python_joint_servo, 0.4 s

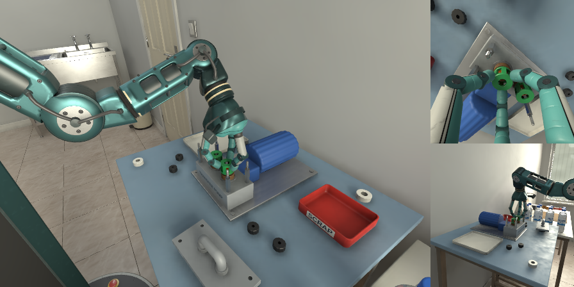R joints -48 30 79 -40 -97 -111, 452 305 110, 0 0 -100, -86 51 0, 28, tips 0 -22 153, 20 11 152, -20 11 153. Torso joints 781. Base. Camera 591 -112 435, -32 79 -52, 94 33 -6
arm.servo_j([-0.832, 0.529, 1.375, -0.690, -1.700, -1.939])
arm.gripper.move(0.028)
arm.move_thumb(0.000, -0.022, 0.153)
arm.move_index(0.020, 0.011, 0.152)
arm.move_middle(-0.020, 0.011, 0.153)
torso.move(0.781)
base.move(0.000, 0.000, 0.000)

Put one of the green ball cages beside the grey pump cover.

arm.servo_j([-0.827, 0.491, 1.585, -0.708, -1.833, -2.046])
arm.gripper.move(0.014)
arm.move_thumb(0.000, -0.015, 0.150)
arm.move_index(0.011, 0.007, 0.149)
arm.move_middle(-0.009, 0.006, 0.148)
